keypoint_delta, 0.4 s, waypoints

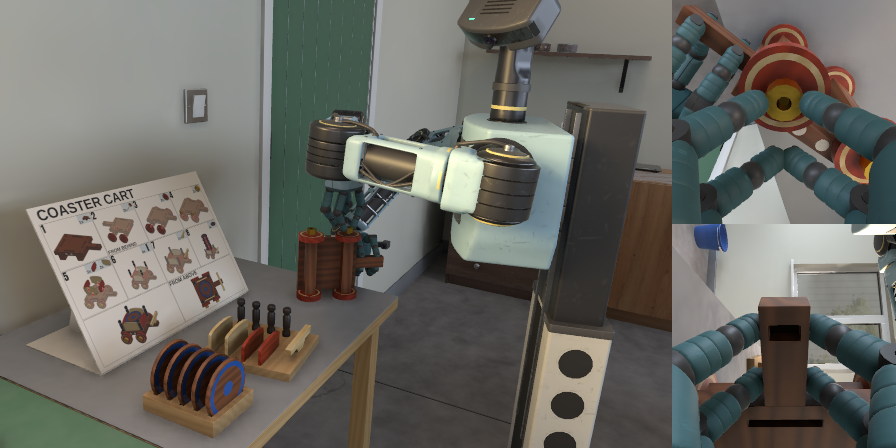R 100 457 1245, 21 0 -98, 0 -100 0, 19, tips 19 -17 130, 19 18 130, -19 18 130, -19 -17 130. L 34 361 1223, 0 100 0, -64 0 -77, 17, tips 18 16 130, 19 -17 130, -19 -6 126, -19 6 126. Base. Camera 533, 2 28 96, 100 -5 0

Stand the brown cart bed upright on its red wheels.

R500500500499485499499514499t500525488i500460474m500460474r500540472 L517501506501499531498499471t500485494i500522491m500511494r500489494 B500500500
